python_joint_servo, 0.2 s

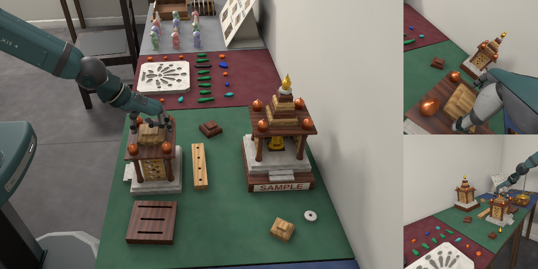R joints -6 5 123 14 7, 541 73 173, 0 8 -100, 100 1 0, 58, tips 15 -3 124, 15 97 125, 6 43 74. Torso joints 574. Base. Camera 685 -630 766, -1 75 -66, 100 -2 -4
arm.servo_j([-0.110, 0.094, 2.150, 0.249, 0.129])
arm.gripper.move(0.058)
arm.move_thumb(0.015, -0.003, 0.124)
arm.move_index(0.015, 0.097, 0.125)
arm.move_middle(0.006, 0.043, 0.074)
torso.move(0.574)
base.move(0.000, 0.000, 0.000)

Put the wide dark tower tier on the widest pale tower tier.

arm.servo_j([-0.141, 0.087, 2.077, 0.322, 0.091])
arm.gripper.move(0.059)
